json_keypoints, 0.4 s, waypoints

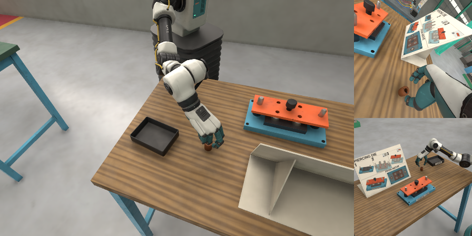R 649 -473 63, 4 1 -100, 99 13 4, 41, tips 15 19 124, 24 74 125, 6 75 125, -10 40 66, -21 39 59. Base. Camera 938 -791 637, -56 38 -74, 63 78 -7
{"arm": {"points": [644.9, -473.6, 182.8, 619.0, -477.0, 61.8, 679.4, -468.9, 64.0], "thumb": [15.0, 18.6, 124.0], "index": [24.1, 74.2, 125.2], "middle": [6.1, 74.9, 124.9], "ring": [-9.7, 40.2, 66.4], "little": [-21.1, 38.8, 59.4]}, "base": [0.0, 0.0, 0.000]}

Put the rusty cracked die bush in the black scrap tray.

{"arm": {"points": [643.5, -471.3, 148.2, 617.2, -474.7, 27.1, 678.3, -466.6, 29.3], "thumb": [14.9, 18.0, 124.0], "index": [24.1, 74.3, 125.2], "middle": [6.1, 75.0, 124.9], "ring": [-9.7, 40.2, 66.7], "little": [-20.8, 38.8, 59.3]}}
